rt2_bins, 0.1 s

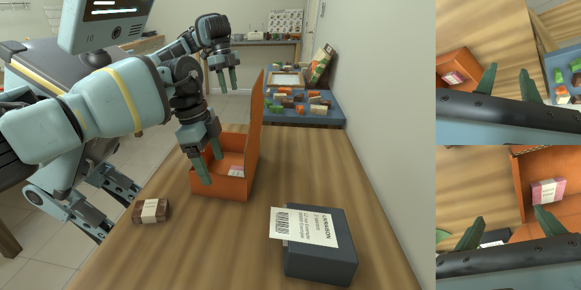R 538 -212 122, 26 -1 -97, 6 100 0, 87. L 501 210 171, 21 -16 -97, 60 80 0, 40. Base. Camera 660 -635 438, -21 83 -51, 97 22 -5

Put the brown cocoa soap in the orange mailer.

0 114 114 128 128 132 135 52 128 128 128 128 128 128 163 128 128 128
